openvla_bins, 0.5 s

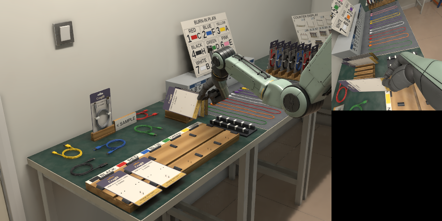R 152 -54 1593, -65 50 57, 75 30 59, 0, tips 19 49 148, 22 63 150, 8 54 76, -14 51 68. Base. Camera 679, -4 -93 -37

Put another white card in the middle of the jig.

125 168 60 75 114 176 0 128 128 128 128 128 128 128 128 128 128 128 128 128 128 128
